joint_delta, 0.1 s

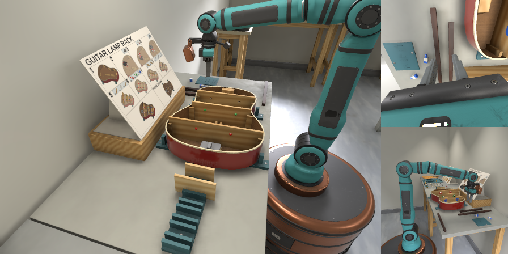R joints 26 -5 106 0 79 -19, 546 -239 116, -1 1 -100, 13 99 1, 34. Camera 636 788 549, 0 -80 -60, -100 1 -2

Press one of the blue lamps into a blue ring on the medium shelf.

R549552474498467641500
